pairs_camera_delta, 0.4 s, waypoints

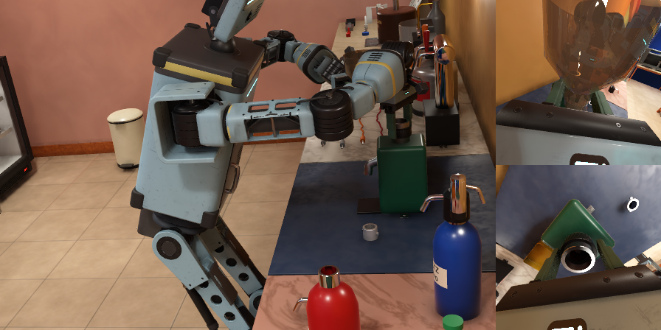R 412 -96 1818, 13 91 40, -68 37 -63, 67. L 343 -223 1952, 31 33 -89, -94 22 -25, 44. Base. Camera 889, -13 -92 -38

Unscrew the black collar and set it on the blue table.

R: position x=+0 y=+0 z=-1 rotation rx=+0.0 ry=-0.2 rz=-0.1 grip=-46 | L: position x=+0 y=+0 z=+0 rotation rx=+0.4 ry=+0.2 rz=-0.2 grip=-5 | base forward=+0 left=+1 turn_left=+0.0
